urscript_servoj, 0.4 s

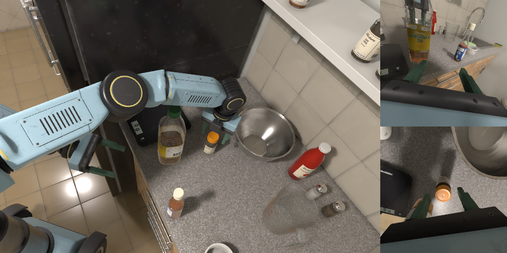R joints 89 26 121 35 64 73 135, 473 -631 109, -1 1 -100, -21 -98 0, 66. L joints 49 -15 -101 69 -33 -9 -93, 281 -365 92, 12 -97 -21, -99 -12 0, 80. Torso joints 427. Camera -10 -595 817, 57 6 -82, 28 -95 12
servoj([1.5526, 0.4605, 2.1167, 0.6046, 1.1180, 1.2718, 2.3510]) # right
rq_move(102) # right
servoj([0.8584, -0.2652, -1.7635, 1.2130, -0.5747, -0.1640, -1.6166]) # left
rq_move(69) # left
set_torso([0.427])

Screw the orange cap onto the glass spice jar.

servoj([1.7466, 0.3765, 2.0278, 0.8365, 1.0787, 1.3220, 2.2400]) # right
